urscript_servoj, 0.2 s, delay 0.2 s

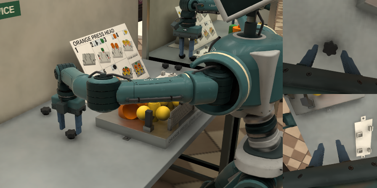R joints 123 59 -99 124 -65 97 -24, 338 -225 208, -1 0 -100, 100 -1 -1, 31. L joints 93 49 -100 82 -87 82 -53, 529 310 39, 0 0 -100, -100 -8 0, 60. Torso joints 364. Base. Camera -236 1103 644, 47 -79 -40, -86 -52 1
servoj([2.1552, 1.0372, -1.7313, 2.1700, -1.1283, 1.6932, -0.4261]) # right
rq_move(183) # right
servoj([1.6249, 0.8625, -1.7532, 1.4335, -1.5188, 1.4326, -0.9239]) # left
rq_move(116) # left
set_torso([0.364])
set_base([0.000, 0.000, 0.0000])

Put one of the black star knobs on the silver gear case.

servoj([1.5818, 0.8569, -1.7608, 1.4238, -1.5379, 1.3879, -0.9290]) # left
set_base([0.000, 0.000, 0.0001])
